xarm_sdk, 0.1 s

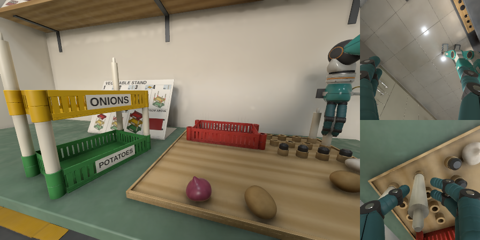R 247 -712 944, -1 0 -100, -25 97 0, 34, tips 0 -26 145, 12 25 146, -12 25 146. L 234 522 1116, 0 0 -100, 0 -100 0, 126, tips 0 75 145, 12 -74 147, -12 -74 147. Base. Head -36 12. Camera 183 -55 1068, 79 -57 -21, -59 -81 0
right.set_servo_cartesian([246.5, -712.4, 944.1, -179.9, -0.5, -165.5])
right.set_gripper_position(232)
right.move_thumb(0.0, -26.2, 145.3)
right.move_index(11.5, 25.2, 146.5)
right.move_middle(-11.5, 25.3, 146.4)
left.set_servo_cartesian([234.1, 521.7, 1116.1, 180.0, 0.0, -0.1])
left.set_gripper_position(850)
left.move_thumb(0.0, 75.1, 145.4)
left.move_index(11.5, -74.0, 146.6)
left.move_middle(-11.5, -74.0, 146.5)
base.move(0.0, 0.0, 0.0)
head.move(-36.0, 12.0)

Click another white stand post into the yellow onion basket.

right.set_servo_cartesian([245.7, -711.8, 923.1, -179.8, -0.4, -165.6])
right.set_gripper_position(231)
right.move_thumb(0.0, -25.8, 145.6)
right.move_index(11.5, 25.8, 146.4)
right.move_middle(-11.5, 25.4, 146.3)
base.move(0.1, 0.1, 0.0)
